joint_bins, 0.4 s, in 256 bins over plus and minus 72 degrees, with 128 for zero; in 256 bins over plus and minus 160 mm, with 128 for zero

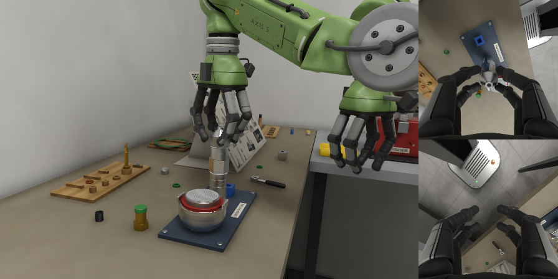R joints -36 -58 70 101 119 149 110, 261 -67 120, 0 0 -100, 71 71 0, 31, tips 18 -23 146, 18 24 147, -18 24 147, -18 -24 147. L joints -25 7 53 55 115 154 115, 513 -3 155, 0 0 -100, -91 41 0, 25, tips 19 21 146, 18 -21 147, -18 -22 146, -18 21 147. Torso joints 794. Base. Camera 315 574 287, 35 -91 -22, -93 -36 3

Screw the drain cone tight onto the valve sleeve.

128 128 128 128 128 128 128 63 128 128 128 128 128 128 128 128 128 128 128 128 128 128 128 128 128 128 128 0 128 113 121 128 150 116 128 150 116 128 106 116 128 128 128 128
